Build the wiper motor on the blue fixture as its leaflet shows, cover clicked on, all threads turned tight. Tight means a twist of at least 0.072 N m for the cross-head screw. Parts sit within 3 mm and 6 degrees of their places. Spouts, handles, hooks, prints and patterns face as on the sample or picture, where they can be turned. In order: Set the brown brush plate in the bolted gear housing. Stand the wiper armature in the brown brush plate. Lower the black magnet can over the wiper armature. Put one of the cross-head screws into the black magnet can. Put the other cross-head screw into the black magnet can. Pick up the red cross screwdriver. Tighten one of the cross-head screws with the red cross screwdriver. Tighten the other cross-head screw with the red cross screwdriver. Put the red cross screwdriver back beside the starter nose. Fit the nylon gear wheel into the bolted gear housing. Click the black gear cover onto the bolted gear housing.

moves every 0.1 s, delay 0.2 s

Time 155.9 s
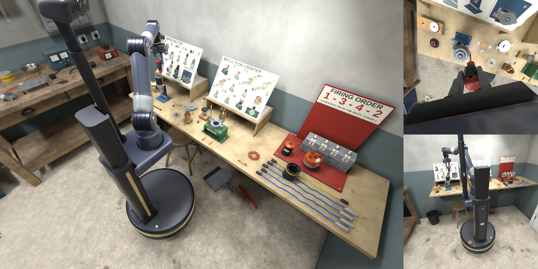C546 R425648568500600498599500511031e425588485

R501499499500445500500
R501499499500446501500
R501499498500446501500
R501499498500446500500
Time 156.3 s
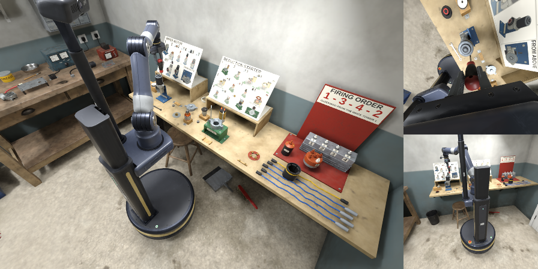C546 R425649568500600498559501581031e425588485

R500499499500453500500
R500499499500461500500
R500501499501478500500
R500503498501496500500
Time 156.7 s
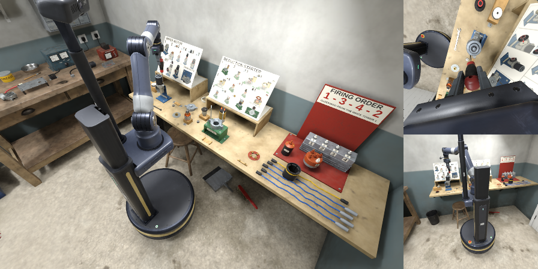C546 R425649568500600499487501599031e425588485

R500503498500517500500
R501502499500535500500
R501502499500547500500
R501502499500552500500
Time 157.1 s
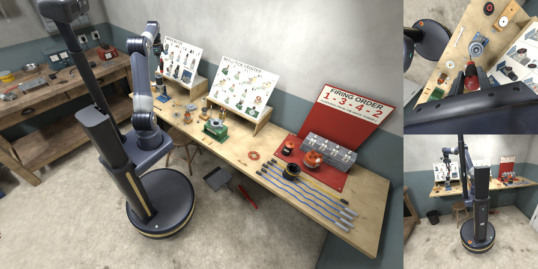C546 R425649568500600499493501600031e425588484

R501502499500554500500
R501502499500555500500
R501502499500555500500
R500502499500556500500
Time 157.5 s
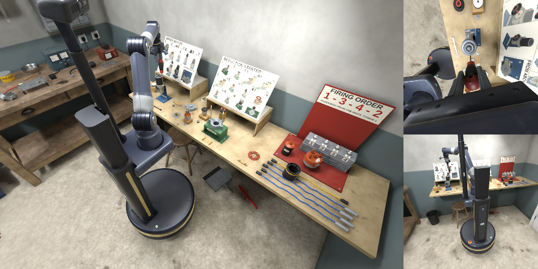C546 R425649568500600498564501576031e425588485

R500502499500555500500
R501502499501556500500
R501502499501556500500
R501502499500556500500
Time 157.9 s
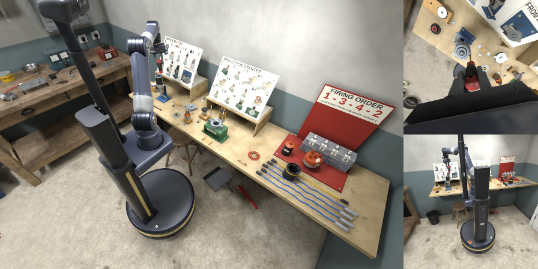C546 R425649568500600497599500515031e425588485

R501502500500556500500
R501501499500555500500
R500501499501555499500
R500501499501556499500
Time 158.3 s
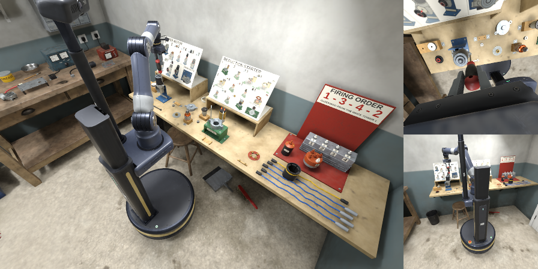C546 R425649568499600496571498429031e425589486

R501501499500555500500
R501501499500555500500
R501501499500555499500
R500501499500556499500
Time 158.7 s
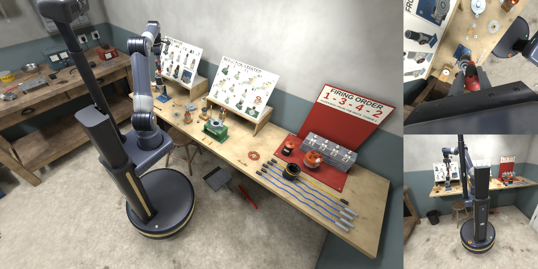C546 R425649568498600497496497400031e425588485

R501501499500556500500
R501501499500555500500
R501501499500548499500
R500501499500540499500
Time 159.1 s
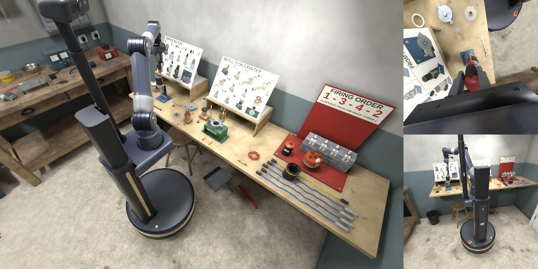C546 R425649568497600498424497435031e425588485

R501501499500524500500
R501501499500509500500
hold
hold
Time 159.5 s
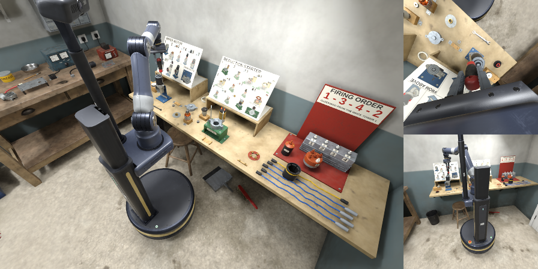C546 R425649568498600498403497477031e425588485

R501499498
R501497498500498500500
R501496498500485500500
R500497499500469500500
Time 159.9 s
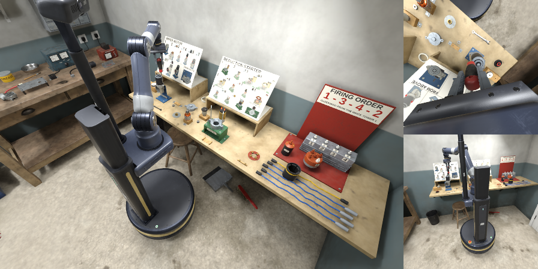C546 R425649568498600498403497476031e425588485

R500499499500456500500
R500500498500449500500
R501499498501447500500
R501499499501445501500
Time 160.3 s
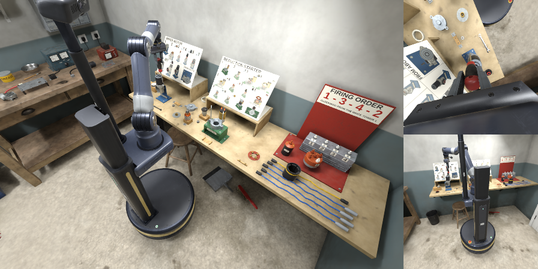C546 R425649568498600497435497424031e425588485

R501499499500445501500
R501499499500446500500
R500499498500445500500
R500499498500446500500
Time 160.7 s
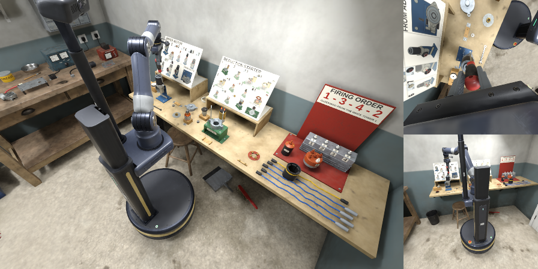C546 R425649568498600497512497401031e425588485

R501499498500445500500
R501499498500444500500
R501499499500446500500
R501499499500445501500
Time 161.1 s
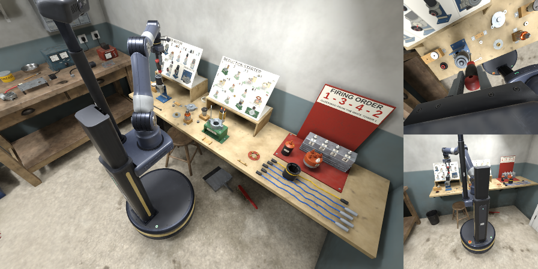C546 R425649568500600497581498442031e425588485

R501499499500446501500
R501499498500446500500
R500499498500446500500
R500499499500446500500
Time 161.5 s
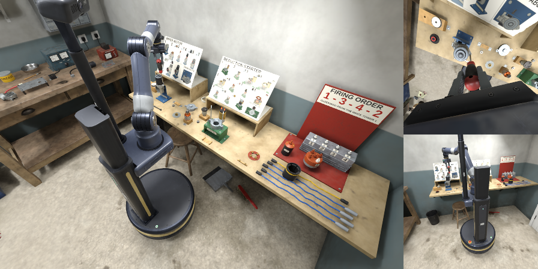C546 R425649568500600497598500522031e425588485

R501499499501445500500
R501499499501445500500
R500498498500445500500
R500499499500446500500
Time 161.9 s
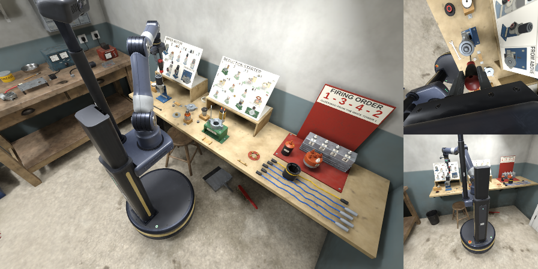C546 R425649568500600499551501586031e425588484

R500499499500453500500
R501499499500461500500
R501501498500478500500
R501504498500496500500
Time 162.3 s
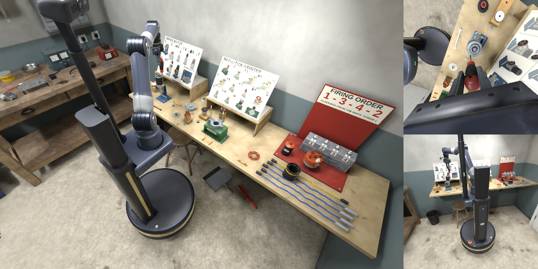C546 R425649568500600499487501599031e425588484

R501503499500517500500
R500502499500535500500
R500502499500546500500
R500502499500552500500
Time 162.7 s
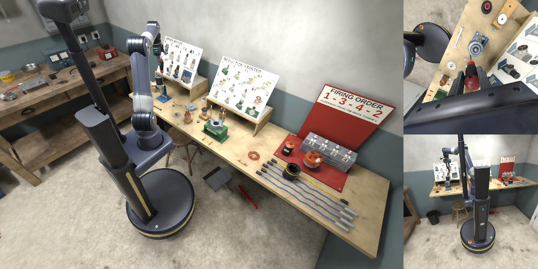C546 R425649568500600499501501600031e425588484

R501502499500555500500
R501502499500555500500
R501502499500555500500
R501502499500555500500
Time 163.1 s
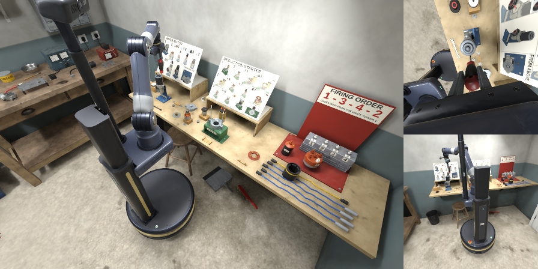C546 R425649568500600498573501569031e425588485

R500502499501556500500
R500502499501555500500
R500502499500555500500
R501502500500556500500
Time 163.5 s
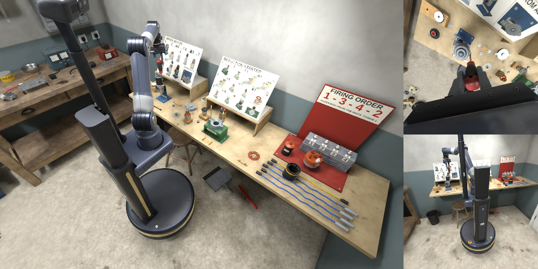C546 R425649568500600497600500494031e425588485

R501502499500555500500
R501502499500555499500
R500501499500556499500
R501501499500555499500
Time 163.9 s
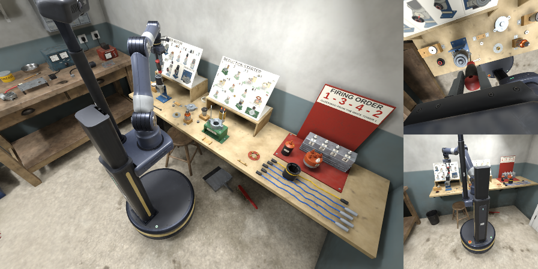C546 R425649568499600496562498422031e425589486

R501501499501555499500
R501501499501555499500
R501501499500555499500
R501501499500555500500
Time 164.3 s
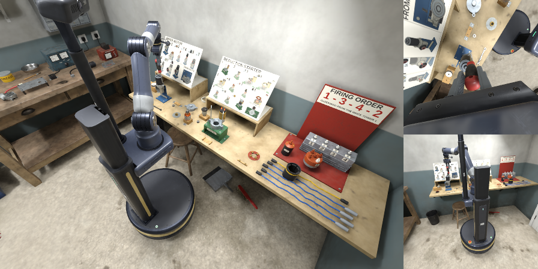C546 R424649568498600497485497401031e425588485

R501501499500556499500
R500501499500554499500
R501501499500549499500
R501501499500540500500
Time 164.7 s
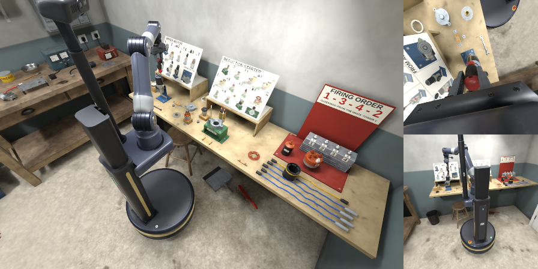C546 R424649568498600498418497443031e425588485

R501501499500524500500
hold
R500501499500502499500
hold
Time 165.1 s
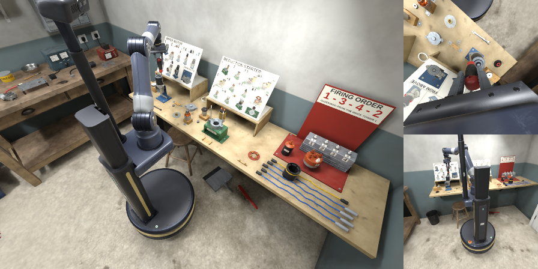C546 R425649568498600498403497477031e425588485

hold
R501499499
R501497499500498500500
R501496498500484500500
R501497498500469500500
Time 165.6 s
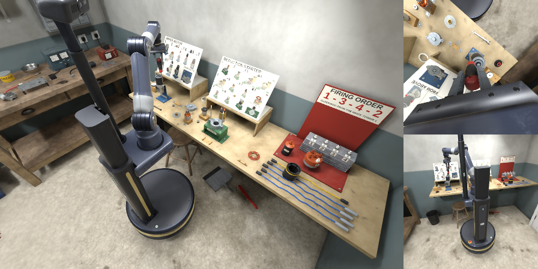C546 R424649568498600498403498477031e425588485

R500499498501457500500
R500500499500449500500
R501499499500446500500
R501499499500446501500
